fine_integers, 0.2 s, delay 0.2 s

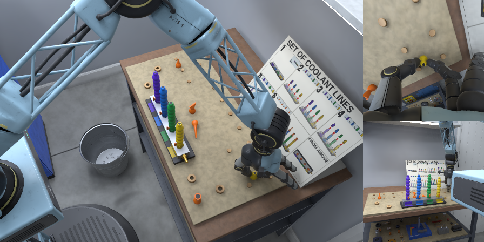R 720 -237 43, 5 -3 -100, 73 -68 6, 13, tips 0 -19 176, 30 120 161, 0 17 178, -30 122 159. Base. Camera 298 -450 957, 30 47 -83, 84 -54 0
72030,-23723,4335,28356,12367,571,1261,0,-1897,17610,3034,11995,16123,0,1693,17752,-3034,12152,15923,0,0,0

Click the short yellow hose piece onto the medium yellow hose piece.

71101,-22498,10378,28327,12423,580,3,0,-1125,17397,3034,11867,16186,0,626,17442,-3034,11870,16162,2,7,-1
